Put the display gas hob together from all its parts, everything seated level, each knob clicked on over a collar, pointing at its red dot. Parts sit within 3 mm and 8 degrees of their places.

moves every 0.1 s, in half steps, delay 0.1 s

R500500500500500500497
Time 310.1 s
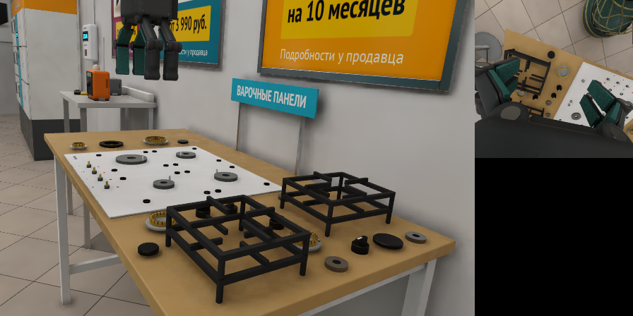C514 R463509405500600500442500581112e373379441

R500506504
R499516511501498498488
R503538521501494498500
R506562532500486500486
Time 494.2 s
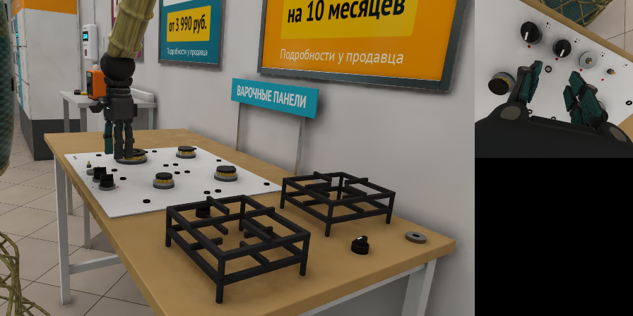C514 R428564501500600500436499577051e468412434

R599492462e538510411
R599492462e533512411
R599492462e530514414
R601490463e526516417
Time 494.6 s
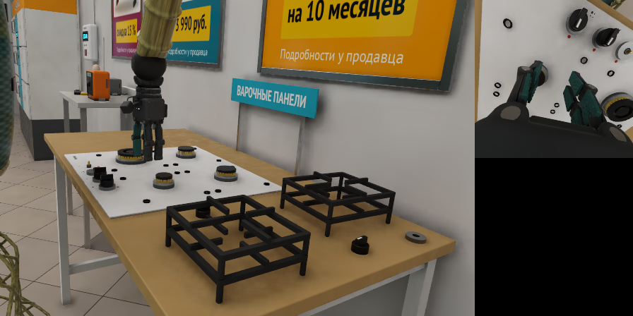C514 R450562492499600500436499577051e476415414

R599492462e522518420
R598492464e518518424
R599492462e515520429
R600490465e513520433
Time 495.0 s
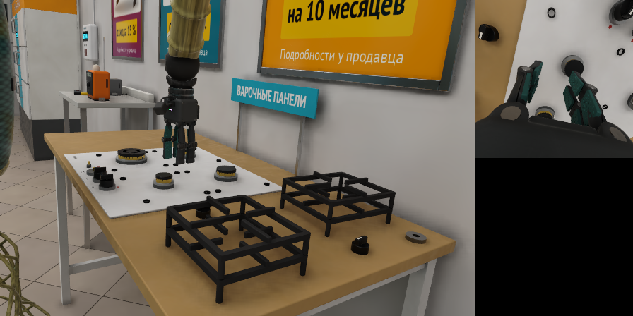C514 R472560484499600500436499577051e481420395

R598490464e512522437
R599490462499500497503e509522442
R599490462e508522448
R598492464e508524453
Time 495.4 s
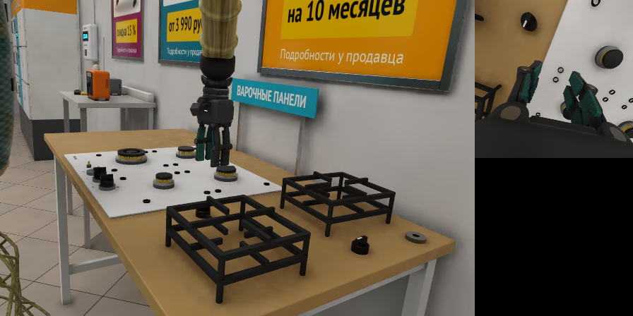C514 R494558476500600500436500577054e484425382

R598492464e508526457
R601492463
R599490462
R598490464e507526472
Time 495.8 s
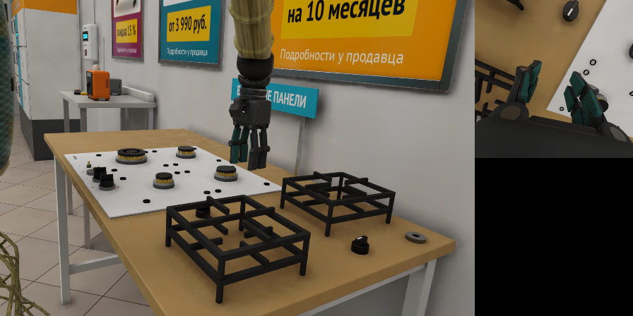C514 R517557467500600500436500577054e486431373

R598492464e510530476
R599492462e511528483
R599490462e511526487
R598492464e511528492
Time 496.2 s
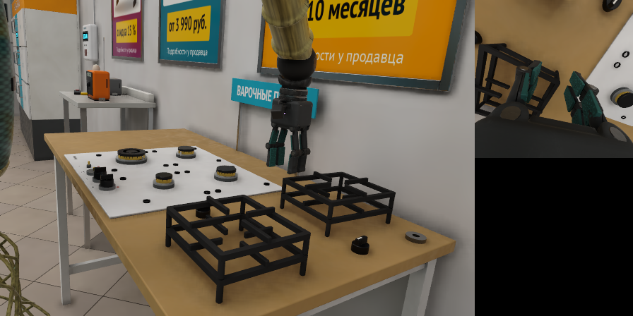C514 R539555459500600500436500577054e488437368

R598492464e513530497
R598490464e514530503
R598490464e515530510
R598492464e515532514
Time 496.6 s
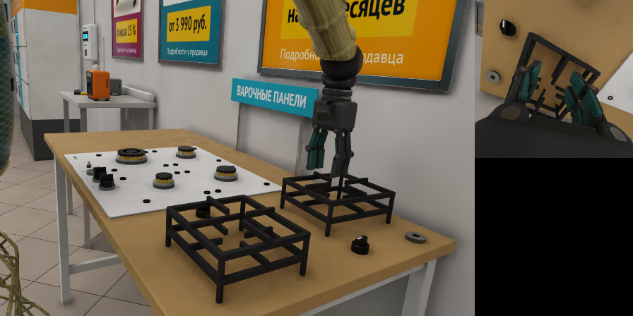C514 R564553450500600500436500577054e491445368

R598494466e517534520
R598498466e522542527
R600508465
R598520466
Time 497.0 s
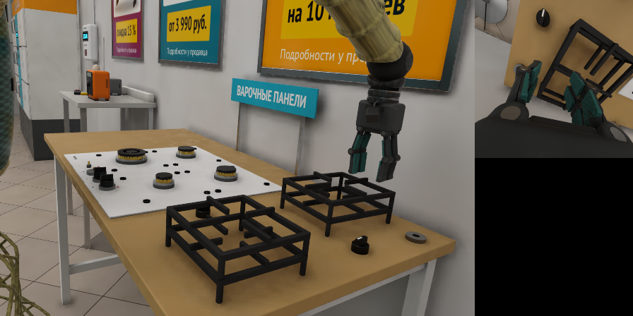C514 R583552442499600500436500577054e495454374

R589538469
R578554474
R555566483
R531566491
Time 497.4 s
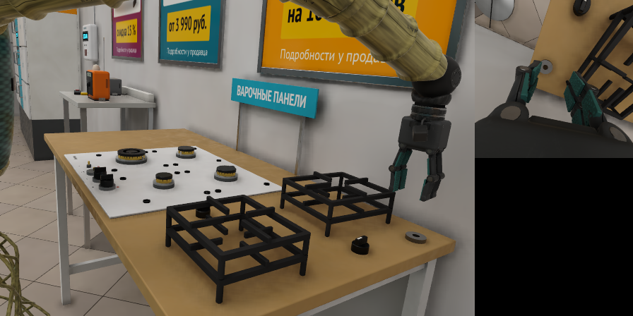C514 R602562435499600500436499577054e500469384

R512550499e508542511
R504530502e504526502
R499514502e503508504
Re501498503
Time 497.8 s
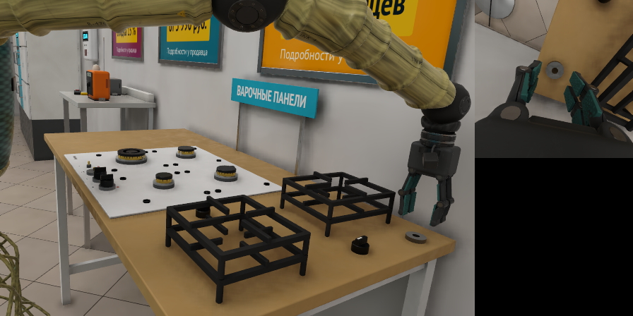C514 R605572434500600500436500577054e501476386

hold
hold
hold
R497512501
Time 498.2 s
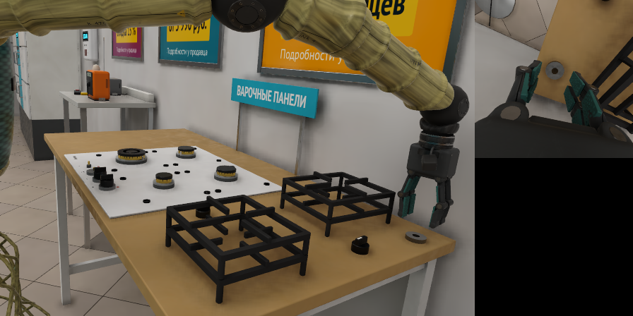C514 R605572435500600500436500577054e501475386

R496526500
R496538500
R497542501
R499534502
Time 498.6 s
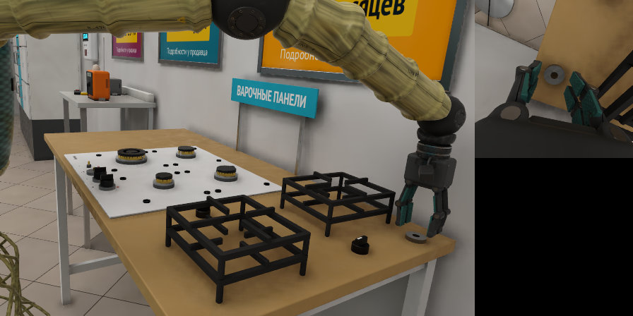C514 R604579434500600500436500577054e502479387

R499520502
R499508502
hold
hold
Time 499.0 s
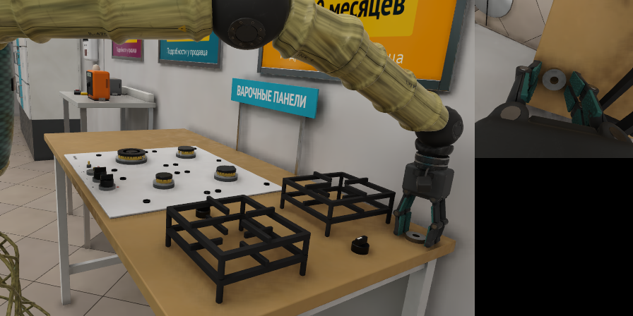C514 R604583435500600500436500577054e502481388

R499498502500500500460
R497498501500500500460
R497498501500500500460
R500498500500500500490
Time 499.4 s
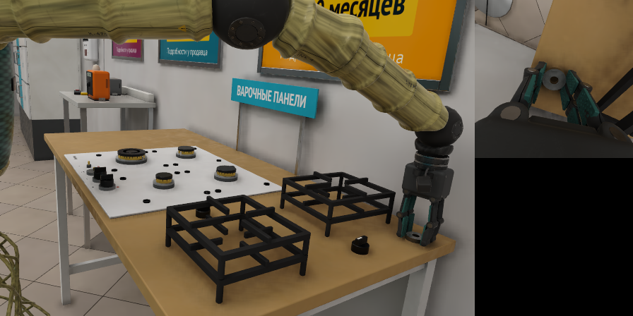C514 R604583435500600500436500577038e502481388

R500498500500500500490
R499498502500500500490
hold
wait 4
R497486501
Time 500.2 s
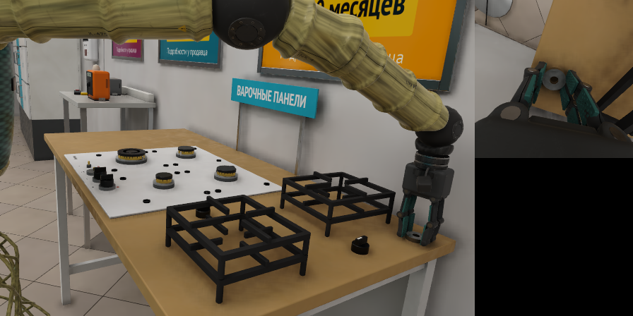C514 R604582435500600500436500577038e502481388

R497468501
R500440500e497472487
R497418501e496462482
R495400502
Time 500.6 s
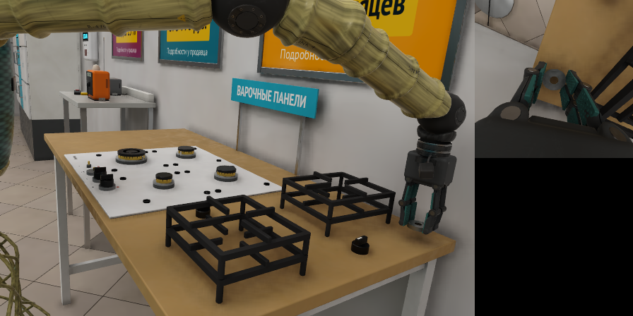C514 R604571435500600500436500577038e501474385

R487396504
R460408518
R434428529
R414454538e477434457
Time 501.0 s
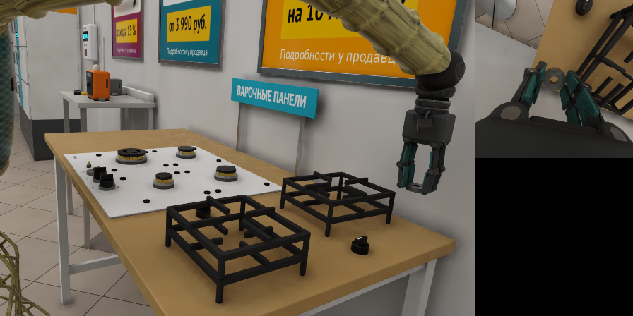C514 R596551438501600500436501577038e497458378

R403476541e478446460
R400494544e479454467
R400502544e482460478
R399508546e485466486
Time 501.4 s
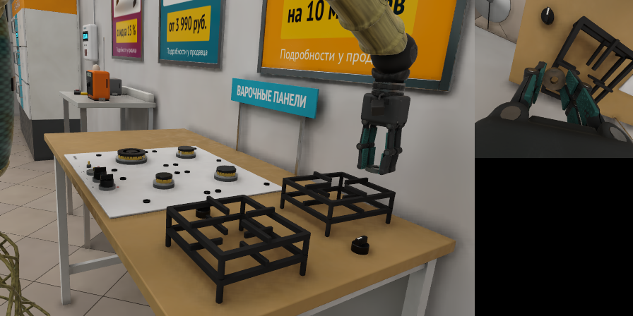C514 R575548447501600500436501577038e492446371

R397512545e487470491
R397514545e488472496
R399512546e488472501
R400514544e490474506
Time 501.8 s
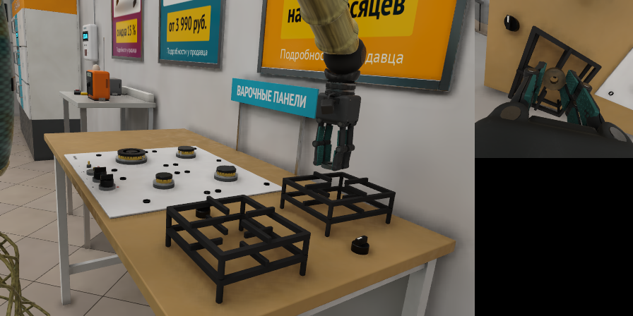C514 R552551457501600500436501577038e489439369

R399514546e492476512
R399514546e492476516
R400512544e492476521
R398512543e493476528
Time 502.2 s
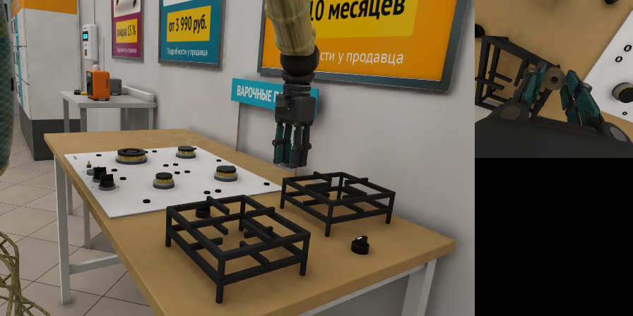C514 R530554466501600500436501577038e487433373

R400512544e494476535
R400512544e495478538
R399512546e494478544
R400512544e493478546
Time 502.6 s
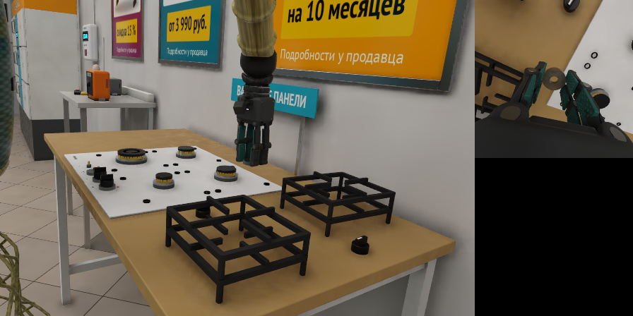C514 R508556476501600500436501577038e485427382

R400512544e492478552
R402512545e491480558
R402512545e490480564
R400512544e488482568
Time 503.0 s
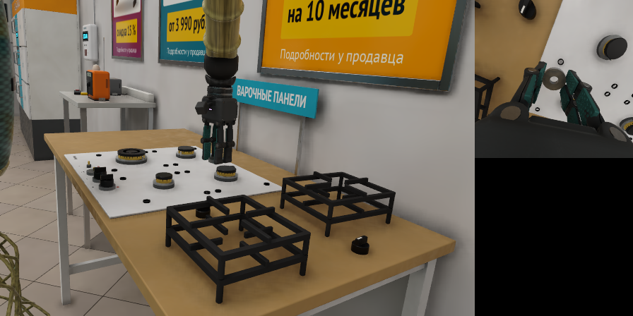C514 R486559485501600500436501577038e483422395

R400512544e487482572
R400512544e484484577
R400512544e480484580
R401512542e477486582
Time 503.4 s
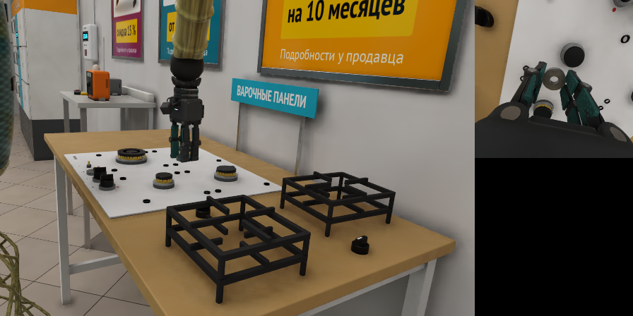C514 R461562496501600500436501577038e478418413

R401512542e473488585
R400512544e470490588
R400512544e465492588
R402512545e461494588
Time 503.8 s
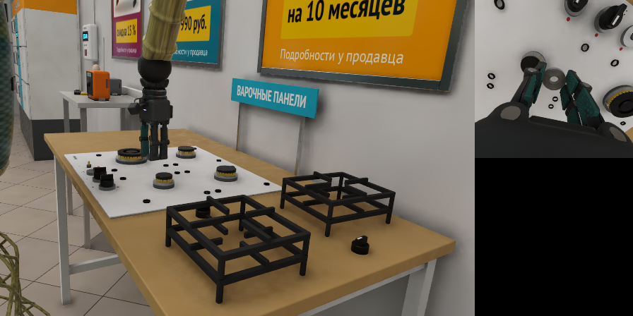C514 R439565506501600500436501577038e471415433

R400512544e458496589
R401512542
R401512542
R401514542e449506584
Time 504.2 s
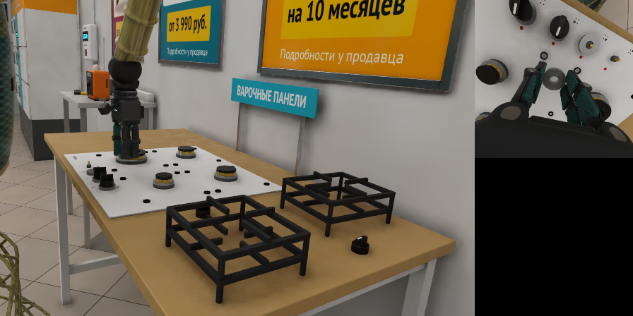C514 R420568514501600500436501577038e459414454

R402516543
R413516539
R425514534
R443514525e469514545
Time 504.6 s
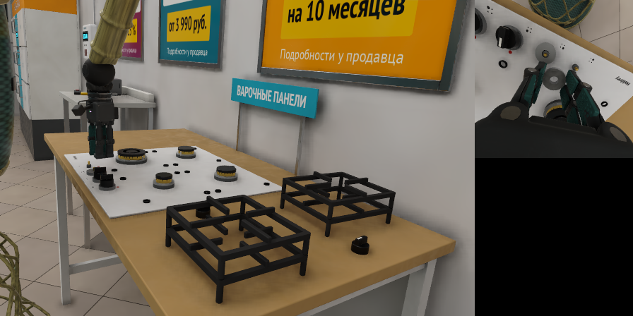C514 R398571523501600500436501577038e447416471

R459512515e485516530
R475510510e497518519
R485508508e508520511
R491508504e519522503
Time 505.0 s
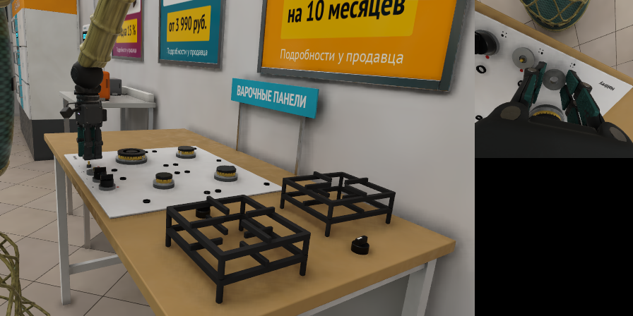C514 R393574525500600500436500577038e446420476

R496506503e519520498
hold
R500500500
hold
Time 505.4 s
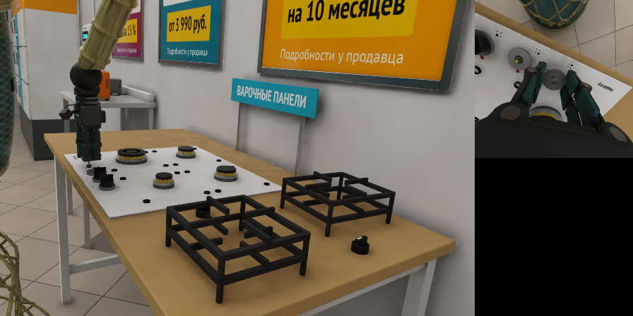C514 R393574526500600500436500577038e448422476

hold
hold
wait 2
R501502498
R502504496
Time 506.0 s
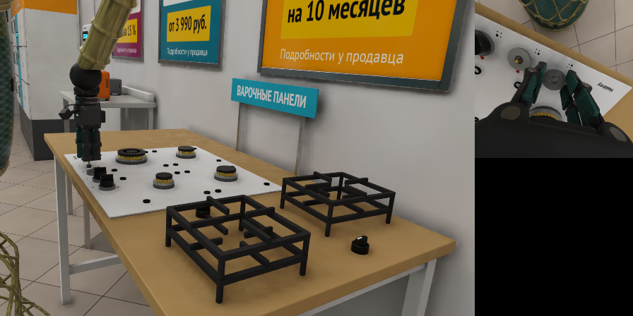C514 R393575525500600500436500577038e448422476

R502506496e509510500
R501510498e518520500
R500512500e522524500
R500510500e523524498
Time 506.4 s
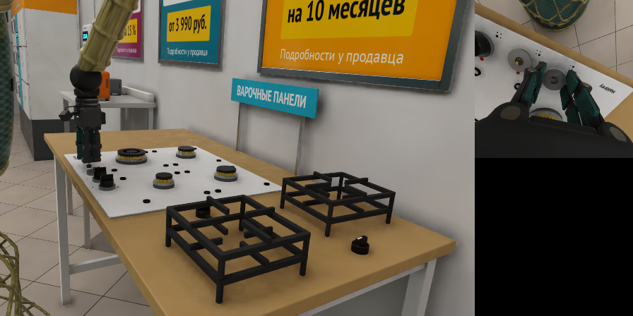C514 R393576525500600500436500577038e451426476

R498510499e515520501
R500510500
R500510500
R500510500
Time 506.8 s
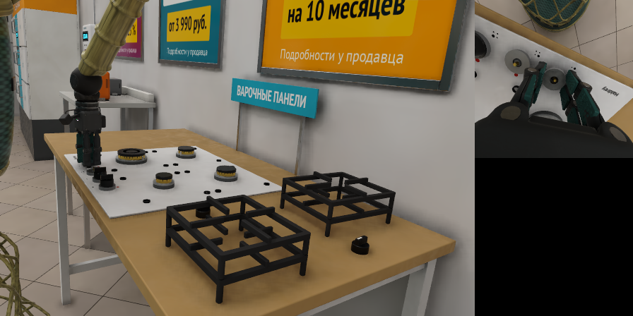C514 R393579525500600500436500577038e453429476

R500510500e504512504
R500510500e516520499
R500506500e517520497
Re508510497
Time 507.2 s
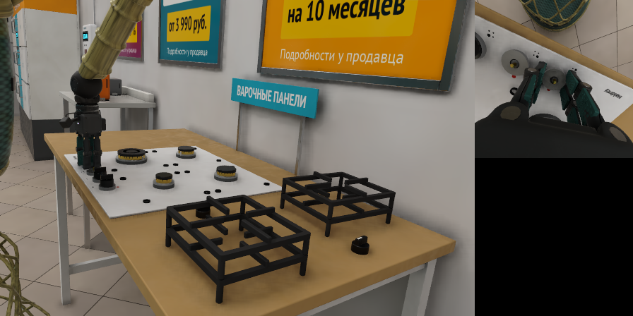C514 R393581525500600500436500577038e455432476

R498502499
hold
R500502500
R500502500499500502513
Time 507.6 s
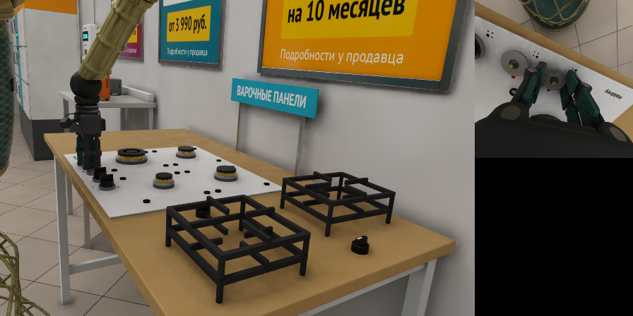C514 R393581525500600500436500577038e455432476

R500500500
R500500500500500500500
hold
hold
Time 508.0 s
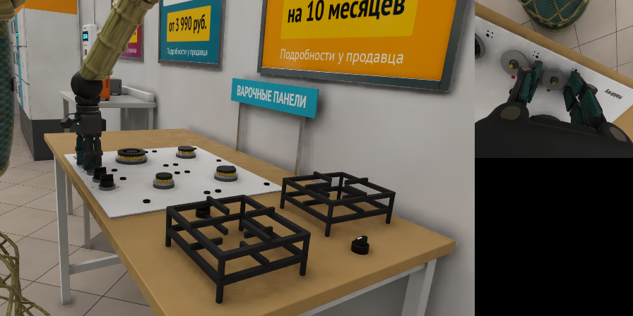C514 R393581525500600500436500577051e456433476

hold
hold
R500486500
R501470498
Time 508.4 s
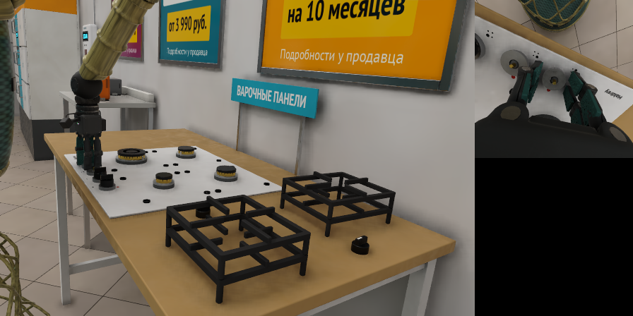C514 R393580525500600500436500577051e456432475

R508450493
R520438483e520462447
R546450462e537468427
R572472442e547476414
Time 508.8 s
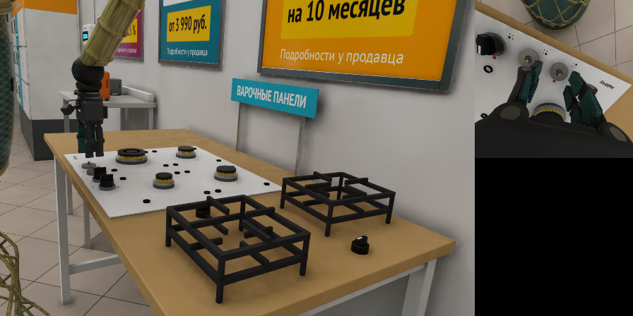C514 R398568521500600500436500577051e460424464

R583488432e549482411
R583494432500500500497e547488410
R581498433e543492410
R583500432498500499500e539494408
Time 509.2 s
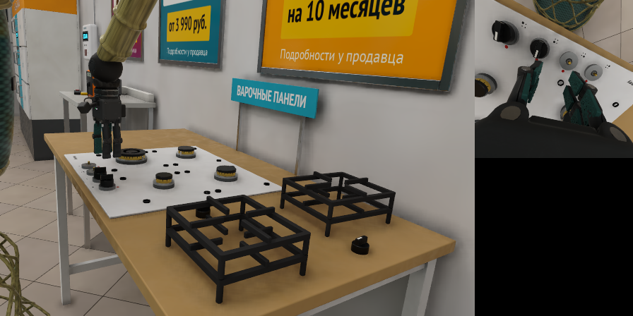C514 R417567506500600501436499577048e471421443

R583502432e536496406
R583502432e532498404
R583500432e527498402
R583500432e522500402
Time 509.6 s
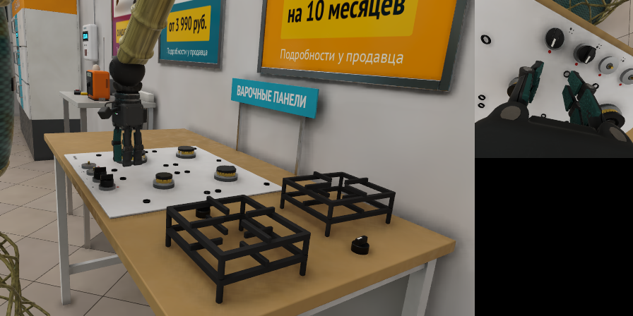C514 R435567491500600500436499577048e479421421

R583502432e521502401
R583502432e516504401
R582502434e512506401
R582502434e506508403
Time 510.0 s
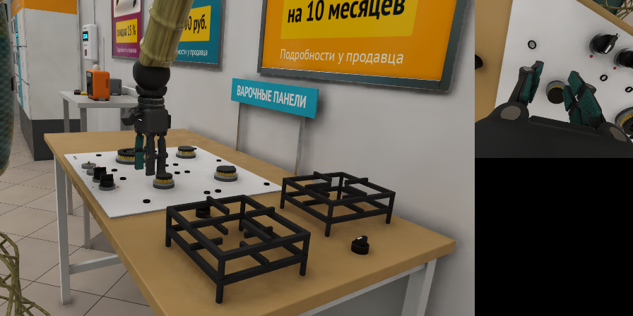C514 R454567475499600501436499577048e483422398

R583502432e502510403
R583502432e500512406
R585504433e498514410
R581506436e495516417
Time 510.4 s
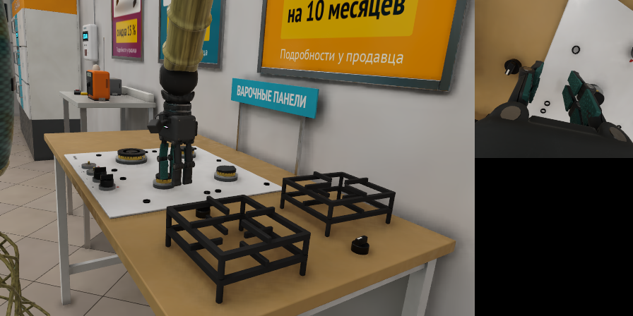C514 R472568460499600500436499577048e483425376

R573508443e495518430
R560510452e497518447
R540512469
R521514484
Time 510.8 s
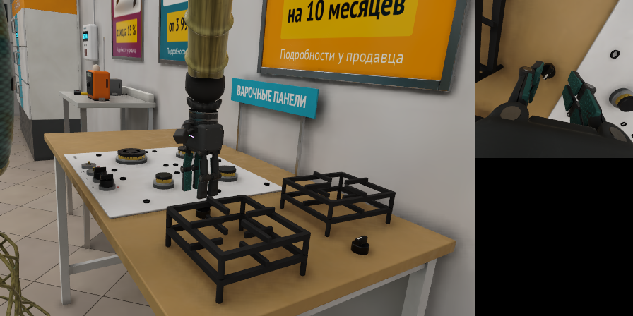C514 R485571450499600500436499577048e482429363

R509508496
hold
hold
hold
